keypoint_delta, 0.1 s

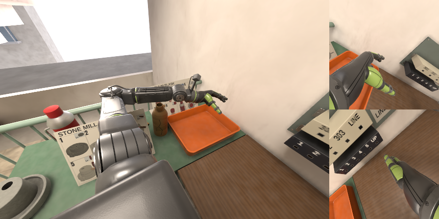R 468 404 35, -5 54 84, 83 49 -27, 30, tips 55 104 74, 26 144 97, 4 154 102, -18 145 98, -41 125 83. L 279 329 422, 78 37 -51, -54 -1 -84, 96, tips 15 12 123, 24 -106 124, 6 -107 125, -10 -40 66, -21 -39 60. Base. Head 62 40. Camera 666, 0 64 76, 100 0 0

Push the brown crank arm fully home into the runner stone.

R500500500500500500500500500t500500501i500499501m500500500r500500500l501500500 L501502521508511510505491511t500501500i500500500m500500500r500500500l500500500 B500500500 E499500
